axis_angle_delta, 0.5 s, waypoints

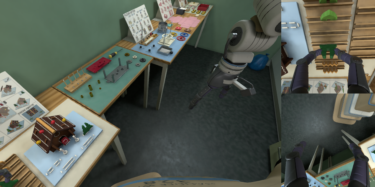R 295 -329 312, 0 0 -100, -11 99 0, 123, tips 0 -70 146, 0 70 147. L 265 488 87, 0 0 -100, -69 72 0, 30, tips 0 23 146, 0 -23 146. Base. Camera 90 -19 672, 63 -17 -76, -26 -97 0

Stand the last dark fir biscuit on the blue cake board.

right position: 0.0 -0.1 0.0; gripper: 12.3; thumb: 0.0 0.0 0.0
left position: 2.8 -10.1 2.4; rotation: 0.01 -0.03 -1.00 0.5; gripper: 1.5; thumb: 0.0 -1.0 -0.3; index: 0.0 1.5 -0.5
base: 0.0 0.0 0.0
